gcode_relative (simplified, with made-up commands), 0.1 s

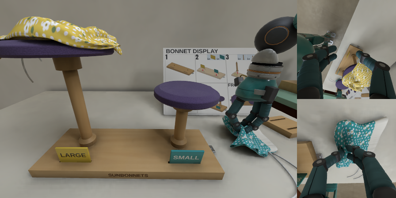R 490 -275 53, 0 1 -100, 0 -100 -1, 1, tips 0 -13 145, 12 5 147, -12 6 146. L 304 327 361, -1 1 -100, 93 37 0, 48, tips 0 33 146, 12 -32 146, -12 -32 147. Base. Head 0 23. Camera 200 0 265, 92 0 -40, 0 -100 0

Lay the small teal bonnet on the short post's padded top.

T1 G91 G1 X-4.1 Y2.7 Z20.7 A0.0 B0.4 C-4.5 S0.0
T1 M100 (middle) 0.0 -1.8 0.1
